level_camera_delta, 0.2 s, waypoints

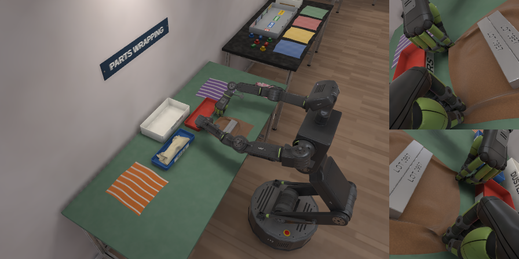R 176 1392 1447, -5 100 -5, -67 -7 -74, 0, tips 14 44 124, 23 48 125, 4 47 126, -13 47 122, -28 49 109. L 82 1392 1304, 3 100 6, -38 6 -92, 0, tips 15 -41 125, 23 -52 126, 5 -46 124, -13 -47 122, -27 -49 109. Base. Camera 1407, -1 73 69, 100 1 0

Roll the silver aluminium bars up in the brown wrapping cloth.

R500502500500500500500t502515494i497490496m500496497r500500500l500501501 L500504500500500500500t503480492i497513495m500504498r500500500l500500500 B500500500
